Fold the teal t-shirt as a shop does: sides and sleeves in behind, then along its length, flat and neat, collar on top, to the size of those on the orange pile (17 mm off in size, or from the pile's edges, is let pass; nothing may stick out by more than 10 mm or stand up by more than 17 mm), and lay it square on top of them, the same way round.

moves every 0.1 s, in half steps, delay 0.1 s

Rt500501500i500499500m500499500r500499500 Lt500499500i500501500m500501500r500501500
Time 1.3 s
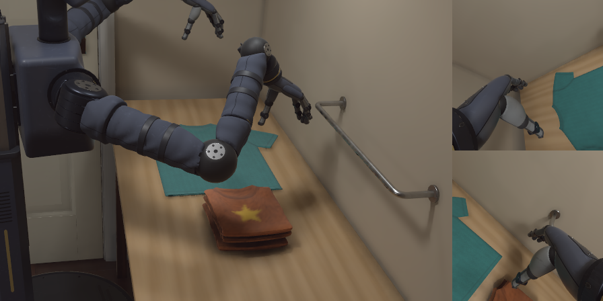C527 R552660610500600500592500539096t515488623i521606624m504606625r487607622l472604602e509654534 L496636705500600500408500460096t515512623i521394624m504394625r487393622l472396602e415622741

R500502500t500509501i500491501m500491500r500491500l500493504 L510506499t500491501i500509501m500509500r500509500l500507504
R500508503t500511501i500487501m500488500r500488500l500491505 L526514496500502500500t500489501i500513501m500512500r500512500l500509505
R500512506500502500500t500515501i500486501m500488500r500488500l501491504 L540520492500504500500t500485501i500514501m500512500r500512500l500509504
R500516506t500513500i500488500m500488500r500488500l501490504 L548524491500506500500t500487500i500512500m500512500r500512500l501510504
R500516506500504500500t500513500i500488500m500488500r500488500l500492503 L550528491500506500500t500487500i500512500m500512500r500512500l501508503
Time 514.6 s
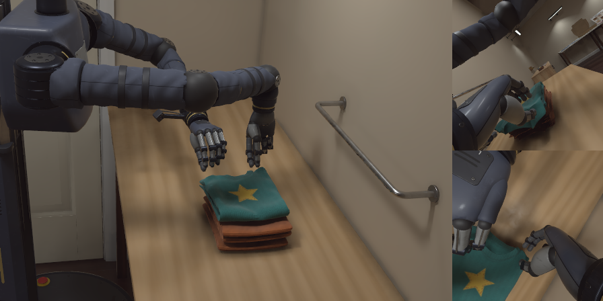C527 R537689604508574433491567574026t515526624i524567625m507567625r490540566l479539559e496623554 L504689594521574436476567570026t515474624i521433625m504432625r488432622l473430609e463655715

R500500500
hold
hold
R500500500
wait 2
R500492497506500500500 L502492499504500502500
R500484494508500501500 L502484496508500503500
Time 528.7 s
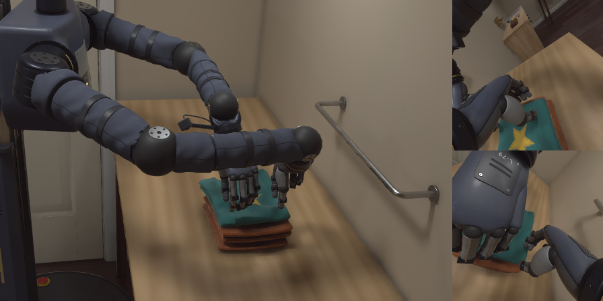C527 R549686552500600498495502600030t515525624i523570626m506569626r490540566l479539560e480634503 L520686545502600497461504592030t515476625i521431625m504430625r488430622l472428609e489636647

R502500511 L505500509 B500500488
R506500516500496500500 L505500512500496500500 B500500485
R508498522500496500500 L507498518 B500500482
R509498529500496500500 L510498523500496500500 B500500481
R512500535500494500500 L513500528500494500500 B500500479
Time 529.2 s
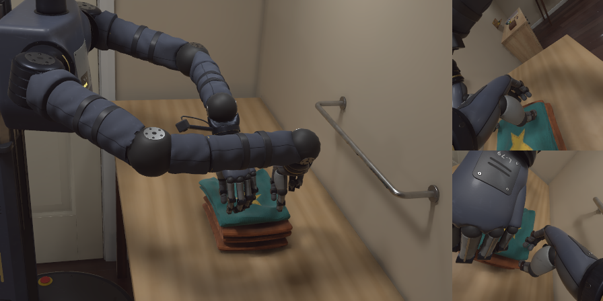C527 R548686548500600498497502600030t515525624i523570626m506569626r490540566l479539560e478634503 L518686543502600497463504593030t515476625i521431625m504430625r488430622l472428609e491636645

R514500538500492500500e523494533 L516500531500492500500e507492526 B500500478
R514500541500492500500e524492534 L516500534501492502500 B500500477
R517498544500492500500 L517500535500492500500 B500500478
R516500547500492500500 L518500537500492500500 B500500478
R516500547499492498500 L518500537500492500500 B500500478
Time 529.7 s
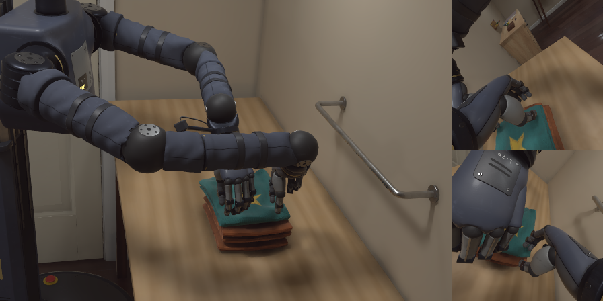C527 R547686546500600498498502600030t515525624i523570626m506569626r490540566l479539560e476633505 L517686541502600497464504593030t515476625i521431625m504430625r488430622l472428609e496635644

R515500545499492498500 L517500535500492500500 B500500479
R515498542502492499500 L517500535500492500500 B500500482
R517500541502492499500 L516500534501492502500 B500500484
R515500539500492500500 L516500531501492502500 B500500486
R512500535498494501500 L513500528500494500500 B500500489
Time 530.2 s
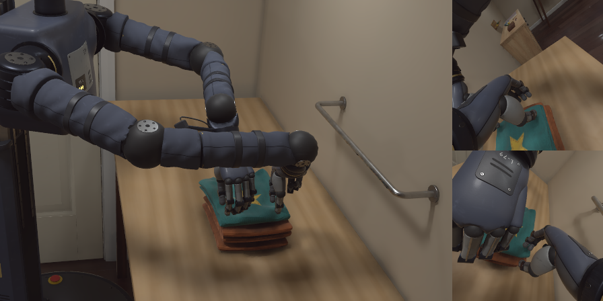C527 R547686547500600499498501600030t515525624i523570626m506569626r490540566l479539560e475633510 L517686541501600497464503593030t515476625i521431625m504430625r488430622l472428609e501635645

R511498528500496500500 L512500524500494500500 B500500493
R510498523500496500500 L508500519500496500500 B500500496
R507500520500496500500 L507498515500496500500
R505500515 L506500513
R502500509500498500500 L504500507
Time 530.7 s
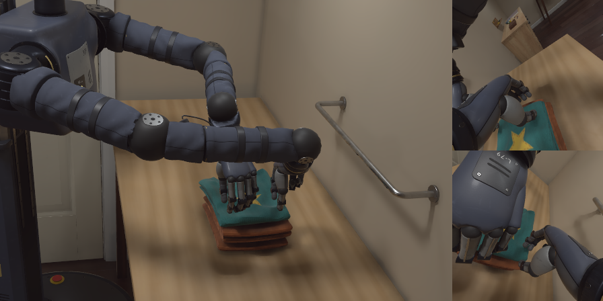C527 R549686550500600499496501600030t515525624i523570626m506569626r490540566l479539560e476633517 L519686544501600497461503592030t515476625i521431625m504430625r488430622l472428609e502635648

R501500507 L501500504
hold
hold
hold
R500502500502500499500 L500502500
R499506498505500496500 L500506497504502502500
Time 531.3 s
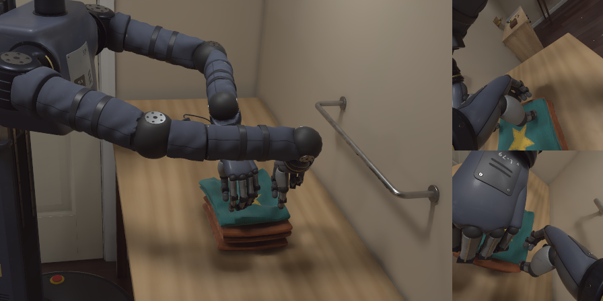C527 R549686552500600499495501600030t515525624i523570626m506569626r490540566l479539560e477633518 L519686545501600497461503592030t515476625i521431625m504430625r488430622l472428609e502635649

R497510497506500495500 L502510496507504502500
R496512495508500493500 L502510496507504502500
R499512496509500492500 L502510496507504502500
R497510497509498492500 L503510497507504502500
R497510497506498492500 L503510497507504502500
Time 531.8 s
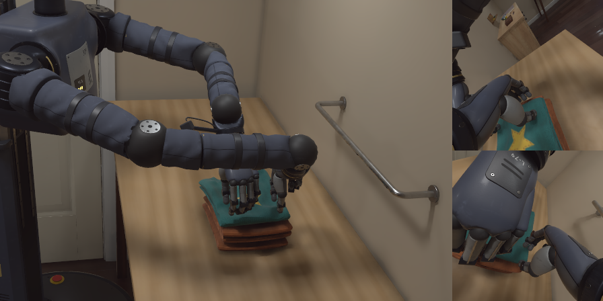C527 R549689551505600504495496600030t515525624i523570626m506569626r490540566l479539560e475636514 L520688545500600502464498593030t515476625i521431625m504430625r488430622l472428609e502635646

R497512497508500493500 L502510496507504502500
R497512497509500492500 L502512496508504503500
R496510495509500492500 L502512496508504503500
R497512497508500493500 L500510497505504503500
R499510496506500495500 L500508497504504502500
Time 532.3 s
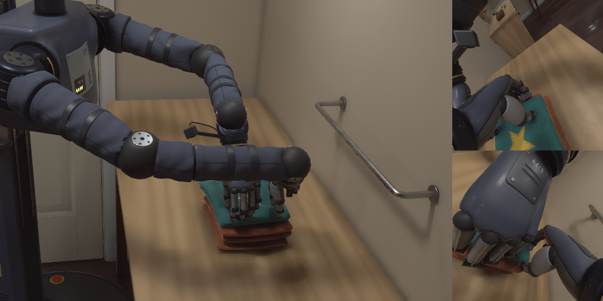C527 R548691551512599512493489599030t515525624i523570626m506569626r490540566l479539560e471640509 L521691544497600509467490594030t515476625i521431625m504430625r488430622l472428609e501636641

R499510498505500496500 L502508499
R500508500 L500508500
R500508500 L500508500
R500508503 L500508500
R498508501 L500508500
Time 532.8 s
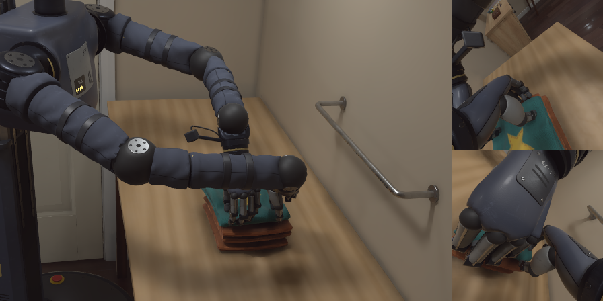C527 R548694550515598515493486599030t515525624i523570626m506569626r490540566l479539560e470643508 L521694544496599511469488594030t515476625i521431625m504430625r488430622l472428609e501637640

R500508500 L500506500
R500508500 L500506500
R500508500 L500508500
R500508500 L498508501
R500508500i501500499 L498508501
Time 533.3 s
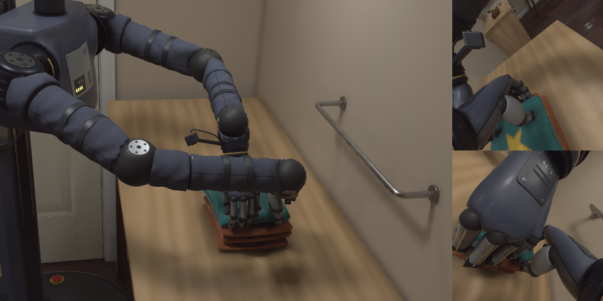C527 R548696550515598515493486599030t515525624i523570626m506569626r490540566l479539560e470644509 L521696544496599511469488594030t515476625i521431625m504430625r488430622l472428609e500638639

R500510500m500500499 L501508502
R500500500 L502498499
hold
Rm500501500 L500498500
hold
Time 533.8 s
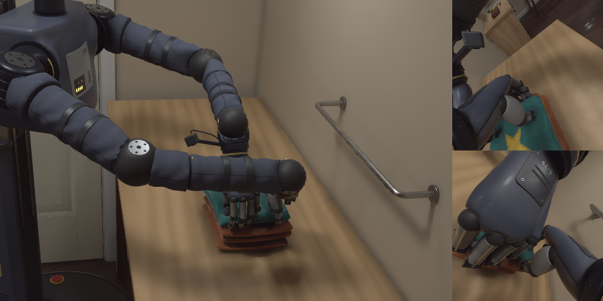C527 R548696551515598515493486599030t515524624i524569625m506569625r490540566l479539560e470644509 L521696544496599511469488594030t515476625i521431625m504430625r488430622l472428609e500638639

Ri500499501
hold
R500502497506500500500m500500501 L500502500504500502500
R499506496516498500500 L500506500511500504500
R499506496517498501500i499500500 L502506499511500504500t499500499
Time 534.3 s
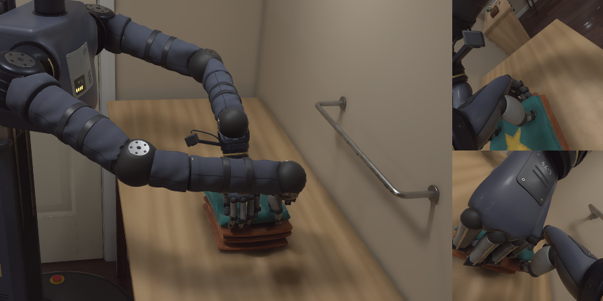C527 R548696550514597518493482598030t515524624i524569626m506570625r490540566l479539560e470644509 L520696544495599513469486594030t515476625i521431625m504430625r488430622l472428609e500638639

R500506497 L502506499
R501506502503500500500
L500504503
Rt500499500i500499499
R500504500t500499500 Lt500500501
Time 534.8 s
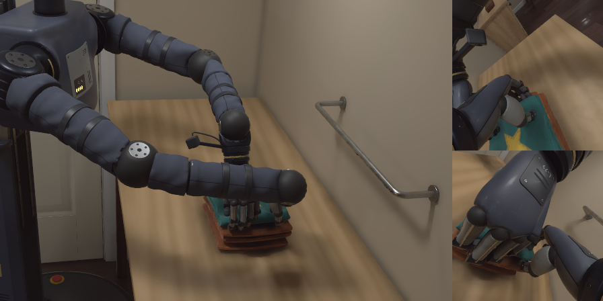C527 R548697550514596524492476597030t515525624i523569626m506570626r490540566l479539560e470646510 L520697544494598517469482594030t515475623i521431625m504430625r488430622l472428609e499638636

L500504500
Ri501500500
Rm500500499
Rt500498500
hold
R500504503501500502500t500504500i500496500m500496500 Lt500495500i500504500m500505500r500505500l500505500
R500504503504502502500t500503500 L500504503503500500500
R500504503507502502500i500496500 L500504506504500502500m500505500r500505500l500505500
R500502503508500501500t501503500i500495500m500496500 L500504506507500502500t500495500i500504500m500505500r500505500l500505500
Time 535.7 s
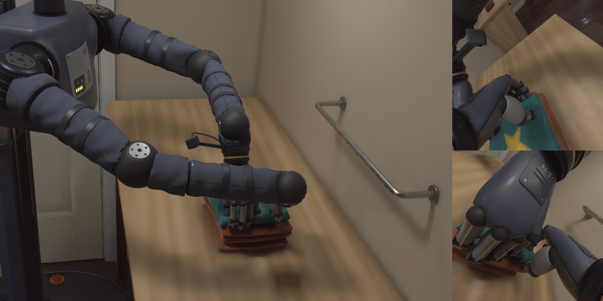C527 R548697551514596526493475597025t514527624i524567625m506567625r490540566l479539560e470646511 L520697544494598518469481593024t515473625i521434625m504434625r488433622l472432609e499637636

R500504506511500501500m500495500 L498504504508500503500t500495500i500504500m500505500r500505500l500505500
R501504507511500501500t501503500i500495500 L498504504511500504500i500504500m500505500r500505500l500505500
R501504504514500501500t500503500i500495500m500495500 L500504506514500504500t500495500i500504500m500505500r500505500l500505500
R501504504517500501500i500495500m500495500 L500504506515500505500t500495500i500505500m500505500r500505500l500505500
R500504506518500503500t500503500i500495500m500495500 L500504506516500507500t500495500m500506500r500505500l500505500
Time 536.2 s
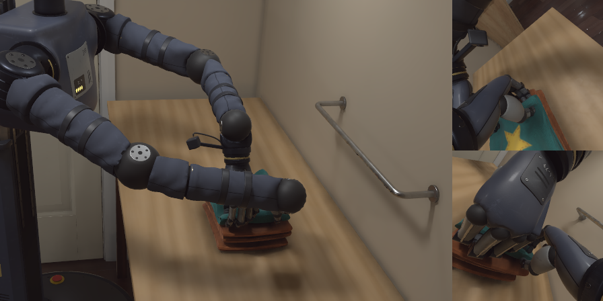C527 R548697552513593535494466594016t515530624i524561625m506561625r490540566l479539560e471648513 L520697546491596526470472591013t515467625i521438625m504440626r488440622l472439609e499636632

R500504506517500501500t500503501i500494500m500495500 L500504506517500504500t501494500i500505500m500506500r500506500l500505500
R500504506513500500500t501503501i500494500m500495500 L500504506513500502500t501493499i500506500m500507499r500506500l500505500
Rt501504501i499493500m500495500 Lt501497499i500506500m500507499r500506500l500505500
Rt501506500i499492499m500494500 L500504503501500502500i500508500m500508499r500506499l500505500
Rt501508499i499491498m500494499 Li500509499m500508499r500505499l501504500
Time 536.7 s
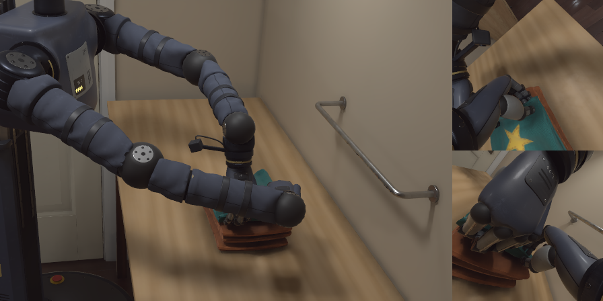C527 R548697553513588546494454589007t514533625i525555627m506555626r490540566l479539560e472649516 L519697547488592537471461588008t514467626i521443627m504446627r487448622l472447609e497635626

R501504502t501504499i499494498m500493499 Li500509498
Rt501513496i498491497m499494497l500500499 Lt501484496m501505497
Rt504531487i494483493m498486492r500501498l500500498 L500504503t504466487i498515493m501509494l500501500
Rt506545476i492476488m497480486r500500497l501500497 Lt507451475i497523488m502513491
Rt507547472i491475487m497478485 L501504502t508449471i498526486m502515491
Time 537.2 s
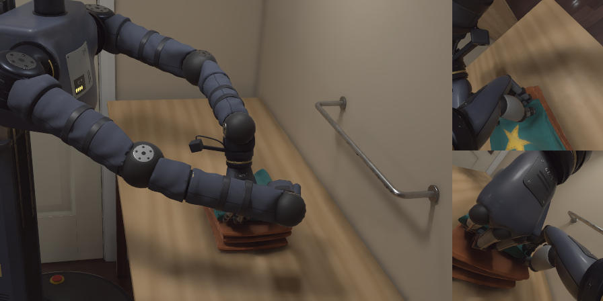C527 R548696553513588546494454589001t515535625i525551626m507551626r490540566l479539559e472649516 L519698547488592537471461588005t514469626i520448626m504450627r487451622l473451609e497635626

Rr500500497l501501497
Rr500500497
Rl500500498 Lm503516491
Rr500500497l500500498
Rl500500498
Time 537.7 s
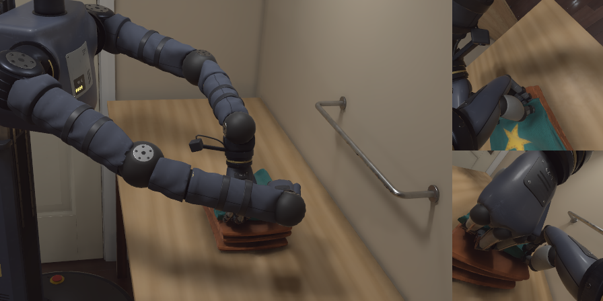C527 R548696553513588546494454589000t514537625i524550626m506551626r491540561l479540555e472649516 L519697547488592537471461587003t515467625i521448626m503449627r487451622l473451609e497635626

Rr500500497l500501498
R502504499498500501500r499501498l500501498 L500504500
R502504499497500500500 L502502499497500500500
R502502499497500500500r500501499 L500500497
R502500496497500500500r500501499l500501499 L500500497497500500500
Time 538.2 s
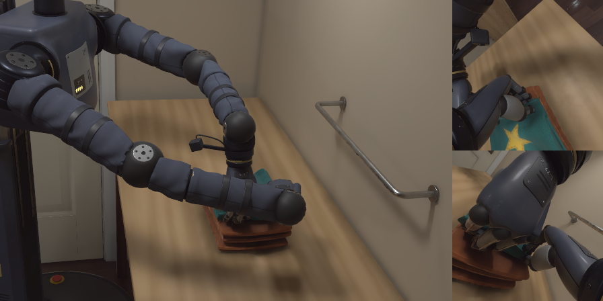C527 R548696553513588545494455589000t514537625i524550626m506551626r490541558l479541552e472649516 L519697547488592536471462588003t515466625i521448626m504449627r487451622l473451609e497635627

R502500496496500501500 L502498496496500498500
R502500493494500500500r500501499 L502498496496500498500
R502498493r500501499 L502498493496500498500
R503498492496500498500 L502498493496500498500
R503498492r499501499 L502498493496500498500
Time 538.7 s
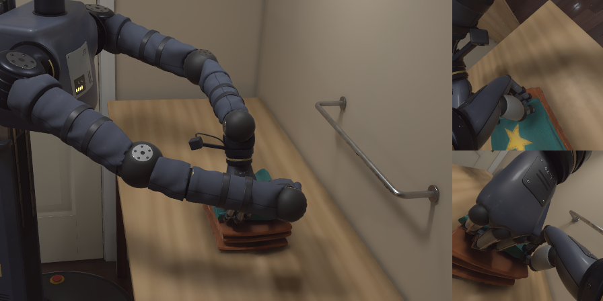C527 R548696552512590542494458591000t514537624i524550626m506551626r490542556l478542551e471648515 L520696546489594534471465589003t515466625i521448626m504449627r487451622l473451609e497635628

R503500492497500500500 L502498493
R502500493496500501500 L502498493497500500500
R502498493r500501500 L502498493496500498500
R503498492496498498500 L502500493
R502500493 L502500493497500500500
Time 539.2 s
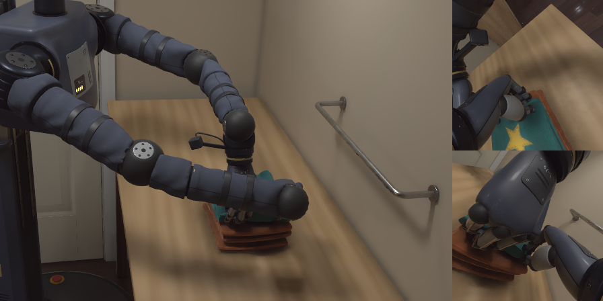C527 R549695550512591540494461592000t514537624i524550626m506551626r490543556l478542551e472647515 L520696544490595531471467590003t515466625i522448626m504449627r487451622l473451609e497635628

R503500495497500500500 L502500493497500500500
L500500494
hold
R499502498t506542477i492478489m498480487
Rt507545473i491476487m498478485 L500500500
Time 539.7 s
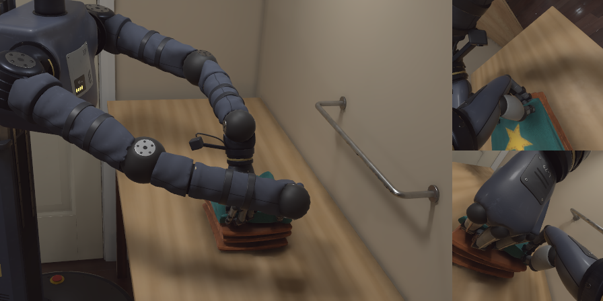C527 R549695549512592538494462592000t514537624i524550626m506551626r490543556l478542551e473646516 L521696543490595530471469590003t515466625i522448626m504449627r487451622l473451609e497635627

hold
Rt507542476i492478489m498480487
Rt507545473i491477488m498478485
L500500497499500498500
hold
L500500497497500500500
L502500496496500498500
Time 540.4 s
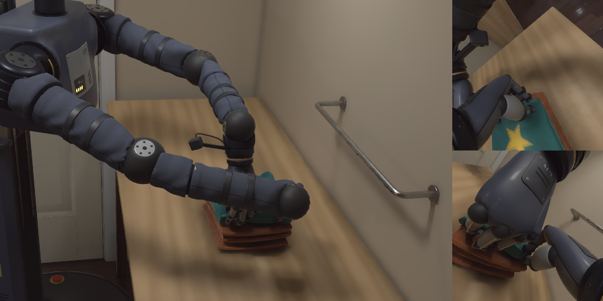C527 R549695549512592538494462592000t514537624i525549625m506551626r490543556l478542551e473646515 L521696543491595529471470591003t515466625i522448626m504449627r487451622l473451609e497635627

L500502494
hold
L500500497497500500500
hold
Rt506540479i492480490m498481488r500500499l500500499 L502500499
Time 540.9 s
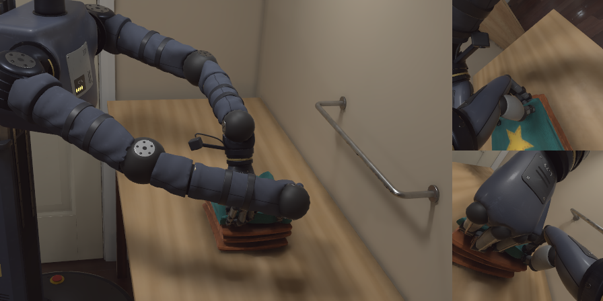C527 R549695549512592538494462592000t514537624i525549625m506551626r490543556l478542551e473646515 L521696542492596526471472591003t515466625i522448626m504449627r487451622l473451609e497636627

Rt505533485i494484493m498485491r500501498l500501499
Rt503525490i495488494m499488493
Rt503525491i495488495m499489494r500501500
hold
Rr500500501l500499501
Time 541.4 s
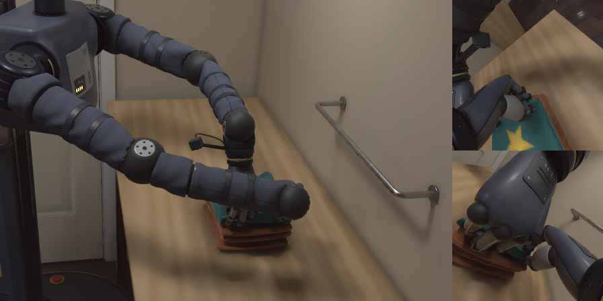C527 R549695549512592538494462592000t515537625i523550626m509551626r490544555l478543550e473646515 L521696542492596526470472591003t515466625i522448626m504449627r487451622l473451609e497636627

hold
R500500500497500500500t502522492i498489496m497491495r500499501 L500500500499498498500t506456476i497523488m501514492r501500500l499498500
R499500498493500498500t501509496i501503501m498501498r500499502l500499501 L498500501496498498500t503475489i499508495m500501496r500492500l499493501
R499502496490500498500t500494498i501514500m499513499r500496506l501498505 L498500504493500498500t501501498i499490499m500489498r500486500l499482501
R499502493490500498500t500488499i500519500m500517499r500497509l501498508 L498500501492500497500t500510500i499483501m501484499r500484500l500482500
R501502492490500498500t500485500i499519498m498517500 L500500500492500497500t500514500i499484499m501484499r501490499l501488499
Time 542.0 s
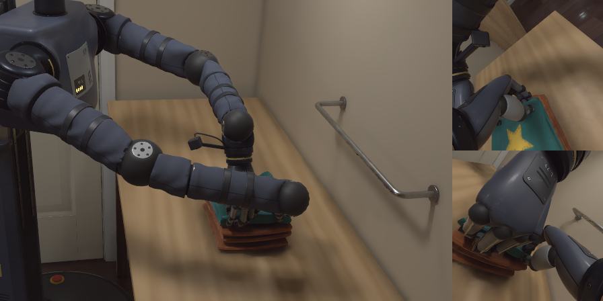C527 R549695548513593534493467594002t515537624i525554627m508555625r490542558l478541552e472646513 L521696542492597524470475592005t515464624i522444626m504444626r487444622l471444610e498636630

R499502490490500501500t500490500i499513498m498509500 L500502497493500498500t500513500i500488499r500491499l501494499
R499500490490500501500t500497500i499504499m499503500r500500502 L502502496493500498500t500505500i500497499m500497500l501495499
R499500493489500499500i500499500m500499500 L502500496493500498500t500500501i500501500
R499500496490500498500i500498501 L502500496493500498500l500498500
R500500497492500499500i500498501 L502500496492500497500t500498500
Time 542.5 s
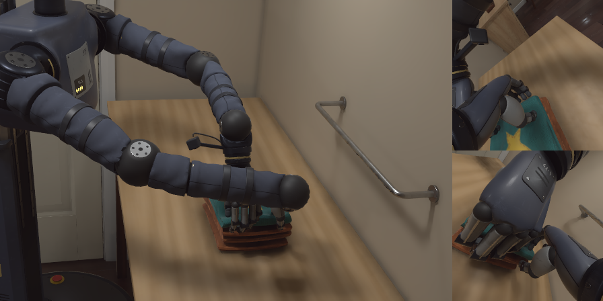C527 R549696546514596525493476597032t515524624i524571624m506570625r490540566l478540559e471645511 L521696541495598517469482593033t515478624i521429625m504430625r487430621l473429609e498638633

R500498497490500501500 L502500496492500497500
R500498497489500499500 L500500497493500498500
R500498497492500499500 L500500497494500500500
Lt500499500
R500496500 L500496500497498500500
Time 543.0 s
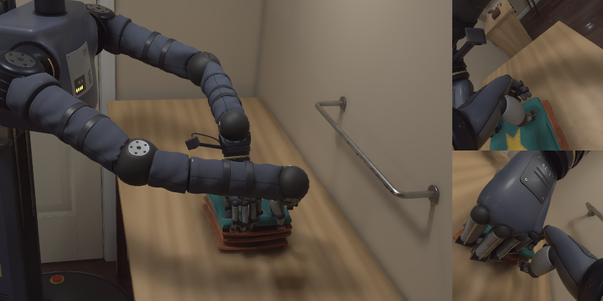C527 R549696545514598517493484598031t515524624i524570626m506569625r490540566l478540559e470644509 L521696540497599510469489594031t515476624i521431625m504430625r487430621l473428609e499639635

R500488500497500500500i500499500 L501488502496498498500
R500480503494502502500 L500480503495498497500t500498500
R500476506493504504500 L495476504493498498500t500499500
R499476508493504504500 L495474504493496498500e507486523
R499476511491502502500 L495476507492496497500t500501500
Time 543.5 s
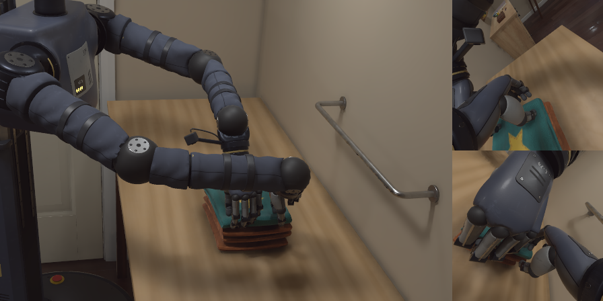C527 R549692545513598513494488599030t515524624i524569626m506569625r490540566l478540559e470642508 L521692540498600506467494594029t515475624i521431625m504430625r487430621l473428609e500638638

R499480514491502502500 L494480508492498497500
R499482517493504504500 L494482508490498498500
R499486517494502502500 L494486508493496498500
R500490516494502502500e504484502 L494490508494496500500
R499494511 L494494505496498498500
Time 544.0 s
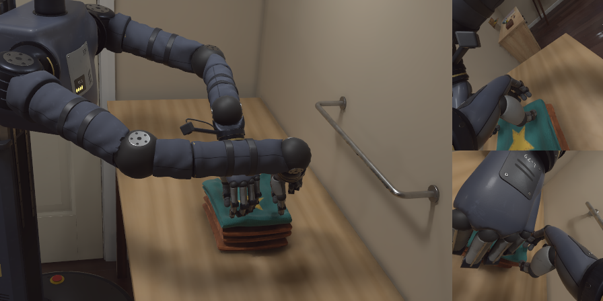C527 R549687548511599505497495600030t515524624i524569626m506569625r490540566l478540559e471639508 L520687541501600499464502593030t515476624i521431625m504430625r487430621l473428609e502636644

R500496506
hold
L500500500
hold
R500498497502502499500 L499494508499500498500
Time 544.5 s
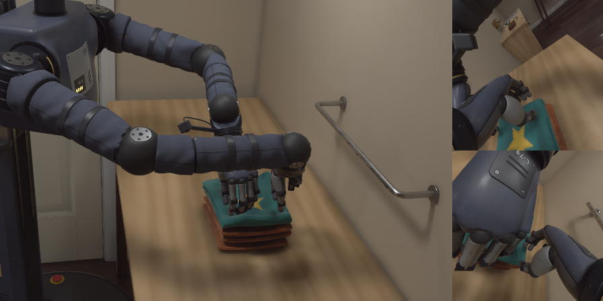C527 R549686550510599504498496600030t515524624i524569626m506569625r490540566l478540559e472637508 L519686542502600497463504593030t515476624i521431625m504430625r487430621l473428609e502637646

R498494491504504499500 L495486522495498497500
R495492485509506498500 L493480535493496495500
R494490481510508497500 L494478542492494494500
R496490480510508497500 L495478546490494495500
R495492478511510498500 L493478551490494495500e500498561
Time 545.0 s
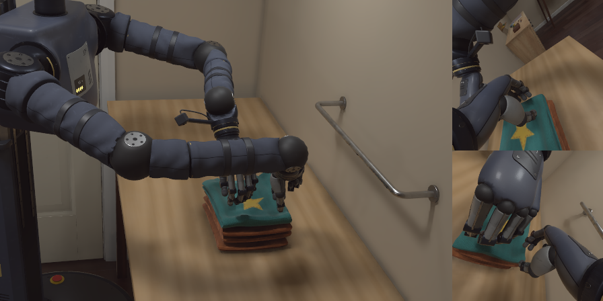C527 R548685547512599508502491600030t515524624i524569626m506569625r490540566l478540559e469638504 L519683548505600492461509592030t515476624i521431625m504430625r487430621l473428609e503636655

R495492478513510497500 L493478553489494493500e498494565
R493490477515510495500 L494478555488494492500
R492490475515512495500 L493480556488494492500
R489492475516512497500 L494480558488492492500
R489494475517512496500 L495482559488492492500
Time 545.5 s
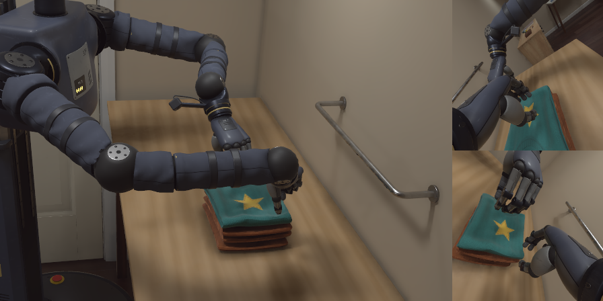C527 R547682541517597519511479597030t515524624i524569626m506569625r490540566l478540559e462641496 L517677562513597482457522587030t515476624i521431625m504430625r487430621l473428609e501637673

R489496475517514496500 L498486562488492492500
R489496475517514496500 L498488562487492490500
R489496475517514496500 L498492562485492489500
R488498476517514496500 L500496561487492490500
R486502478517514496500 L501498560487490490500
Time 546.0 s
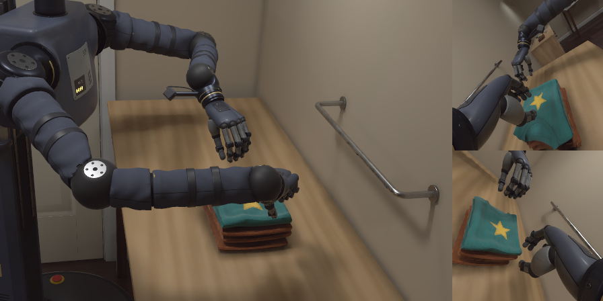C527 R544681535524592531522463590030t515524624i524569626m506569625r490540566l478540559e453646489 L517672578523593471453537580030t515476624i521431625m504430625r487430621l473428609e494642693

R486504478519514494500 L503502558485490489500e453516564
R485504476519514494500 L503506558485492489500
R485506479519514494500 L504510557487492490500
R484508482517514496500 L506514556485490492500
R483510480517514496500 L507516554484490490500
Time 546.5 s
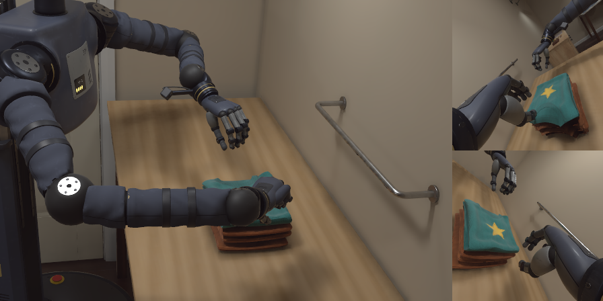C527 R541681529533584543531448579030t515524624i524569626m506569625r490540566l478540559e443652484 L518673594535585461451552570030t515476624i521431625m504430625r487430621l473428609e480647710

R484510482517514496500e461518486 L507518552485492489500
R483510483517514496500e463516487 L508522549487492490500
R484512485516512494500 L509524545487492490500
R485514486516512494500 L511526543487492490500
R484516487516512497500 L511528541488492492500
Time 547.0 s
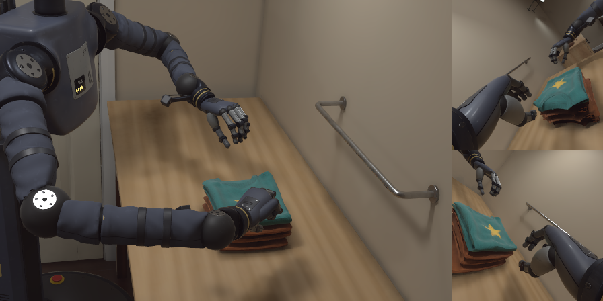C527 R537683525542575550538435566030t515524624i524569626m506569625r490540566l478540559e432658480 L520677607545576453451565558030t515476624i521431625m504430625r487430621l473428609e464653721

R485514489513510497500e467530505 L511530538488492492500
R485514492513510497500e471534509 L510530533489494491500
R486514493513510497500e472532511 L510530531491494492500
R488512492513510497500e474528512 L511528528489494493500
R488514492510508497500e476528512 L509526526489494493500e442552484
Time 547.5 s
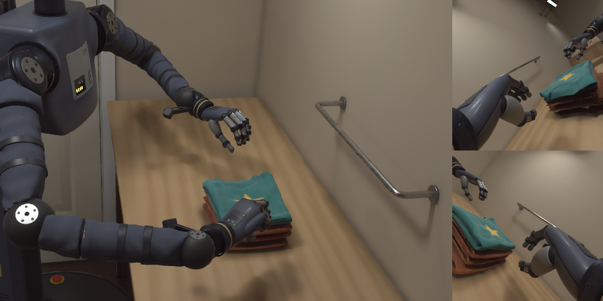C527 R533687522550567555542426553030t515524624i524569626m506569625r490540566l478540559e424665482 L524685617554567449453574548030t515476624i521431625m504430625r487430621l473428609e449663724

R489514493509508498500e479526513 L508526525492494494500e445552479
R492510497507506499500 L507520518496496495500e456542480
R496504498
L501502502
hold
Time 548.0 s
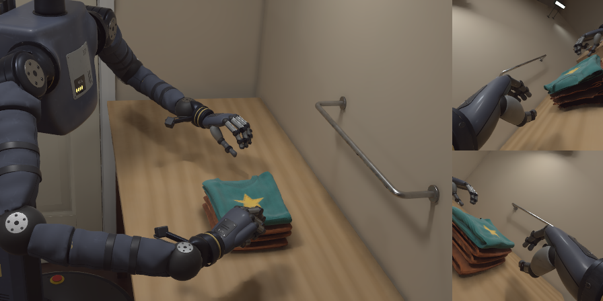C527 R531690521554562556543422544030t515524624i524569626m506569625r490540566l478540559e419671484 L525690622558562447455579542030t515476624i521431625m504430625r487430621l473428609e437674719

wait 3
R498498501
hold
hold
R500500500
hold
L502498499
L505492490503502503500
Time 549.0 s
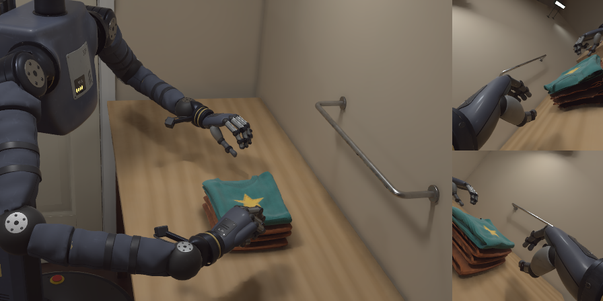C527 R531689521554562556543422545030t515524624i524569626m506569625r490540566l478540559e419671484 L526690622558562447455579542030t515476624i521431625m504430625r487430621l473428609e437674719

L507488486508504506500
L510486487512506508500
L511486485515508511500
L513484481518510511500
L514482480518510511500
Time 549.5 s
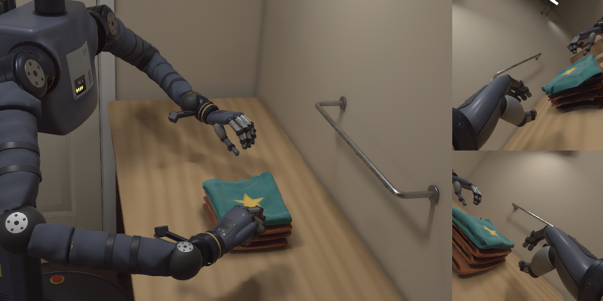C527 R531689521554562556543422545030t515524624i524569626m506569625r490540566l478540559e419671484 L527688618552569450452572549030t515476624i521431625m504430625r487430621l473428609e452661724

L516482479518510511500
L515482477519510513500
L516484476520510514500
L516484473521512516500
L516486473521512516500
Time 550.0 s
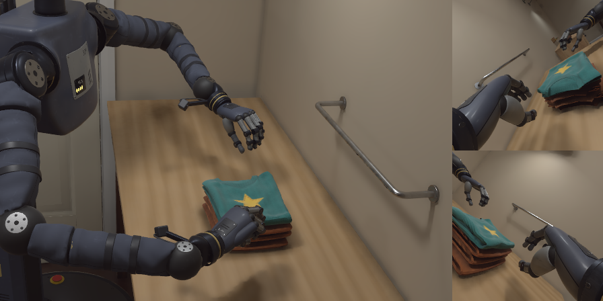C527 R531689521554562556543422545030t515524624i524569626m506569625r490540566l478540559e419671484 L531684613540582459450557565030t515476624i521431625m504430625r487430621l473428609e470642721

L516488473521512516500
L515490471521512516500
L515492471521512516500
L515494471521512516500
L515496471521512516500
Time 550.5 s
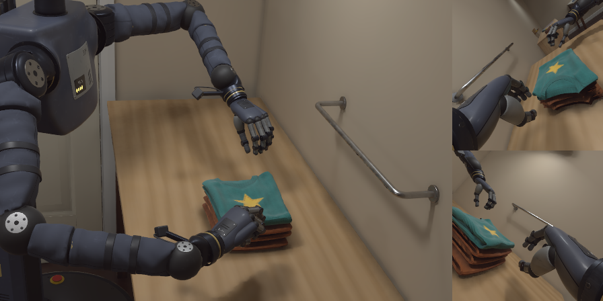C527 R531689521554562556543422545030t515524624i524569626m506569625r490540566l478540559e419671484 L535682606523593473452535580030t515476624i521431625m504430625r487430621l473428609e486620710

L513498475519510513500
L511498480518508511500e522414418
L514500483518506511500e516446433
L514502480516508510500
L510504478515510511500
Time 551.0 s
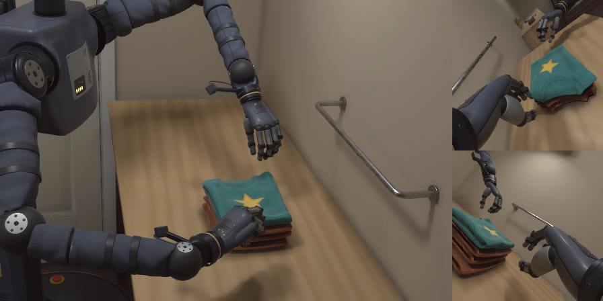C527 R531689521554562557543422545030t515524624i524569626m506569625r490540566l478540559e419671484 L538682600510599489456515589030t515476624i521431625m504430625r487430621l473428609e494597689

L509506479516508513500
L508506482515508511500
L507506484512508508500
L504504489508504506500
hold
